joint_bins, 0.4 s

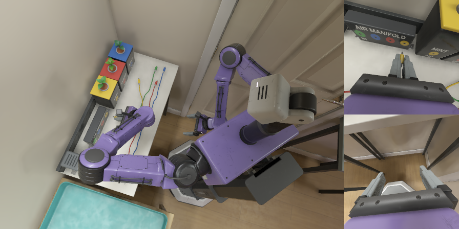R joints 99 -10 33 132 -18 80 113, 263 27 819, 47 48 -74, 72 -70 0, 94. L joints 118 58 31 132 6 96 101, 458 344 924, 53 49 -69, 68 -73 0, 11. Torso joints 795. Base. Camera 70 362 1967, 24 -24 -94, -52 -85 8

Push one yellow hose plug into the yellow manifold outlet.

128 128 128 128 128 129 128 255 120 128 129 117 127 117 131 0 128 128 128 128
